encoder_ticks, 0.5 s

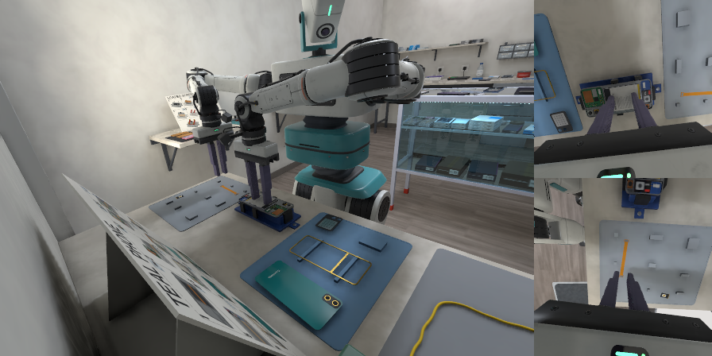R joints 112 64 -112 132 95 -82 -18, 334 -246 68, 0 0 -100, 100 -10 0, 19. L joints 100 12 -102 105 97 -78 90, 368 -5 50, 0 0 -100, -2 -100 0, 40. Torso joints 343. Base. Camera 798 489 393, -63 -67 -40, -70 71 -10
3320,2771,773,3551,3134,1117,1843,19,3189,2189,889,3242,3157,1157,3069,40,343,0,0,2048

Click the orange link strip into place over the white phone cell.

3282,2700,766,3547,3103,1158,1910,19,3238,2334,893,3372,3182,1144,3064,60,343,0,0,2048
